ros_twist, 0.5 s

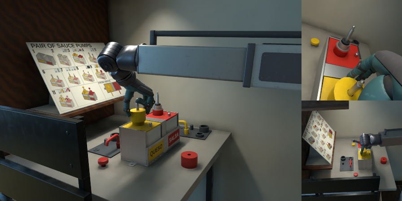R 758 -106 172, 15 -9 -98, -53 -85 0, 56, tips 16 11 122, 25 83 123, 6 81 123, -8 29 66, -17 31 57. Base. Camera 385 603 388, 40 -89 -22, -91 -41 -3

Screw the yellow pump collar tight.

twist: {linear: {x: 0.004, y: -0.003, z: 0.000}, angular: {x: -0.01, y: 0.24, z: 1.91}}
gripper: {position: 0.061}
thumb: {thumb_x: 0.000, thumb_y: 0.003, thumb_z: 0.000}
index: {index_x: 0.000, index_y: -0.002, index_z: 0.000}
middle: {middle_x: 0.000, middle_y: 0.000, middle_z: 0.000}
ring: {ring_x: -0.002, ring_y: 0.005, ring_z: 0.016}
little: {little_x: 0.000, little_y: 0.002, little_z: 0.015}
cmd_vel: {linear: {x: 0.000, y: 0.000}, angular: {z: 0.000}}
